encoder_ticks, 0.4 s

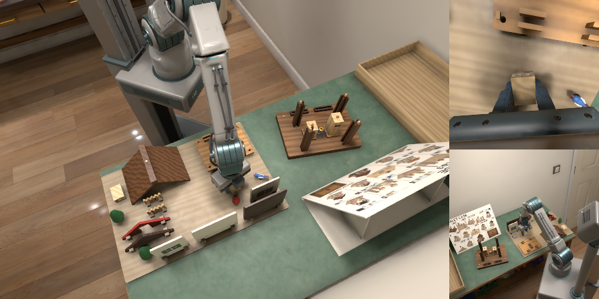R joints 33 43 -12 106 15 32 -26, 432 -336 23, 1 0 -100, 48 88 0, 33. Torso joints 556. Base. Camera 583 -628 841, -24 43 -87, 92 39 -6
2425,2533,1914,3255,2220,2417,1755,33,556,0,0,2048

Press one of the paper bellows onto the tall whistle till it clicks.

2420,2520,1909,3257,2218,2429,1762,23,556,0,0,2048
